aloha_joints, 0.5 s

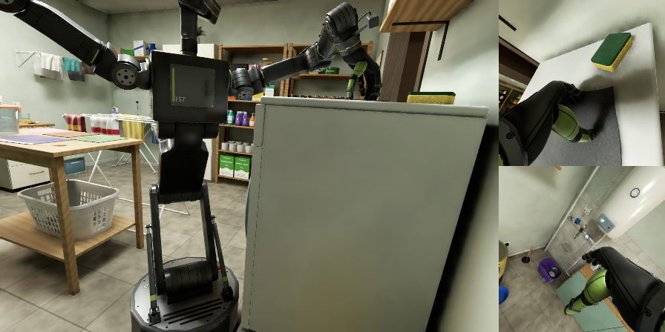R joints 157 60 -88 104 91 -115 55, 334 -330 1435, 23 -7 -97, 91 -33 24, 96, tips 15 -12 123, 21 106 124, 4 106 125, -13 107 122, -28 104 102. L joints 124 53 -111 90 74 -113 108, 492 419 1187, 0 1 -100, -11 -99 -1, 71, tips 15 -4 124, 21 -89 125, 4 -90 125, -12 -90 122, -26 -88 110. Torso joints 470. Camera 1027 -208 1135, -87 43 -24, 43 90 6
[2.170, 0.926, -1.937, 1.562, 1.294, -1.965, 1.887, 0.73, 0.015, -0.004, 0.124, 0.021, -0.089, 0.125, 0.004, -0.090, 0.125, -0.012, -0.090, 0.122, -0.026, -0.088, 0.110, 2.732, 1.049, -1.528, 1.820, 1.594, -2.002, 0.965, 1.00, 0.015, -0.012, 0.123, 0.021, 0.106, 0.124, 0.004, 0.106, 0.125, -0.013, 0.107, 0.122, -0.028, 0.104, 0.102, 0.470]

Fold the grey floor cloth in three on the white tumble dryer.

[2.152, 0.899, -1.929, 1.538, 1.311, -1.969, 1.916, 0.73, 0.016, -0.003, 0.124, 0.021, -0.089, 0.125, 0.004, -0.089, 0.125, -0.012, -0.090, 0.122, -0.027, -0.091, 0.109, 2.731, 1.048, -1.528, 1.819, 1.594, -2.002, 0.964, 1.00, 0.015, -0.012, 0.123, 0.021, 0.106, 0.124, 0.004, 0.106, 0.125, -0.013, 0.107, 0.122, -0.028, 0.104, 0.102, 0.469]
